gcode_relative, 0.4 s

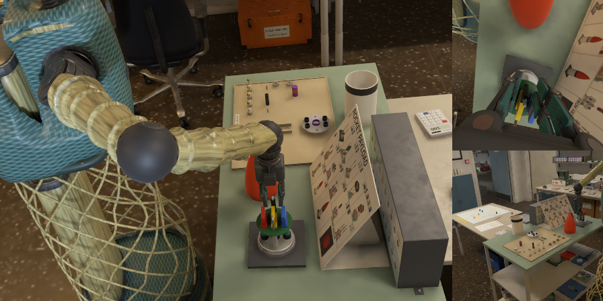R 558 -387 161, 0 0 -100, 98 -20 0, 30. Base. Camera 419 -1478 1349, 2 74 -67, 98 -14 -13

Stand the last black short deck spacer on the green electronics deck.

G91 G1 X1.1 Y5.3 Z54.3
